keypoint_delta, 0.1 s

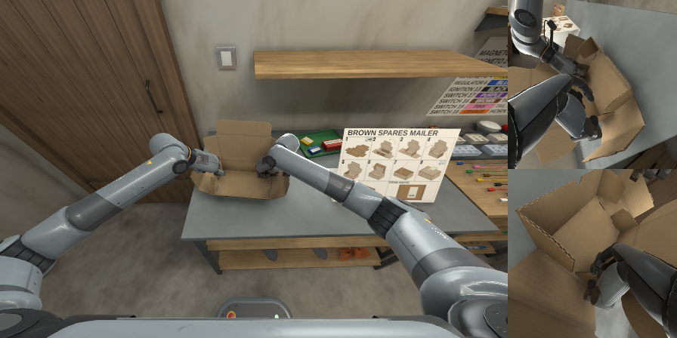R 66 592 496, 28 93 23, -96 25 15, 0, tips 19 32 106, 24 50 105, 6 45 63, -14 43 57. L -173 506 445, -15 87 47, -99 -14 -5, 16, tips 17 -24 108, 26 -69 109, 6 -44 75, -13 -40 67. Base. Head 0 48. Camera 1423, 0 74 67, 100 0 0

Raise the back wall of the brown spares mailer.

R501513501501500498501500497t502523489i499485489m500500500r500500500 L500503504495501499504502499t500501500i500500500m500500499r500500500 B500500500
